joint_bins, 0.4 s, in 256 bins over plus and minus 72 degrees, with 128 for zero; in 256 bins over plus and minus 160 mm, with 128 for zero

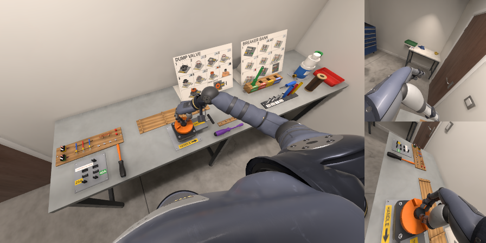R joints 21 45 -37 105 62 -59 -23, 476 -183 1008, 0 0 -100, 56 83 0, 11, tips 13 34 124, 24 61 125, 6 60 125, -10 40 66, -21 39 60. L joints -1 139 22 138 -97 102 14, 398 403 1464, 74 40 -54, 48 -88 0, 96, tips 15 12 123, 21 -106 124, 4 -106 125, -13 -107 122, -28 -104 102. Torso joints 916. Base. Head -22 57. Camera 114 -27 1613, 50 -20 -84, -38 -92 0

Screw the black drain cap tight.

109 104 141 145 50 100 214 35 129 128 128 128 128 128 129 128 129 128 128 128 128 128 128 128 128 128 128 128 128 128 255 128 128 128 128 128 128 128 128 128 128 128 128 128 128 128 128 128 128 128 128 128
